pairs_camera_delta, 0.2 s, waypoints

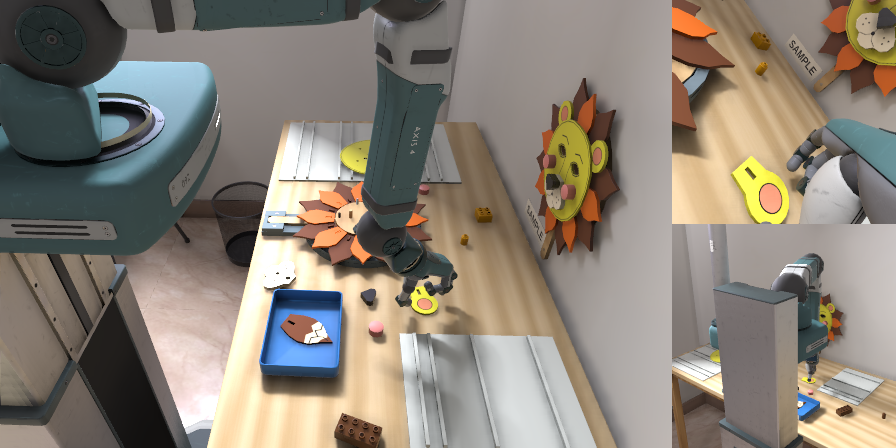R 166 140 908, 0 79 62, 92 -24 31, 38, tips 15 11 114, 15 83 114, 6 43 74. Base. Camera 695, 0 -78 -62

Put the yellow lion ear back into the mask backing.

position x=+0 y=+7 z=+6 rotation rx=+0.0 ry=-0.1 rz=+0.0 grip=+1 thumb thumb_x=+0 thumb_y=+0 thumb_z=+0 index index_x=+0 index_y=+0 index_z=-1 middle middle_x=+0 middle_y=+0 middle_z=+0 | base forward=+0 left=+0 turn_left=+0.0
